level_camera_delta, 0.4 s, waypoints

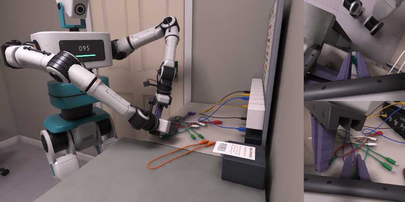R 86 377 841, 56 47 68, 78 0 -63, 13. L -1 374 868, -26 97 -2, -8 0 100, 16. Base. Camera 1193, -1 27 96, 100 4 0

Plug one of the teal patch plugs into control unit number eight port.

R500500500500500500487 L500500500500500500484 B500500500
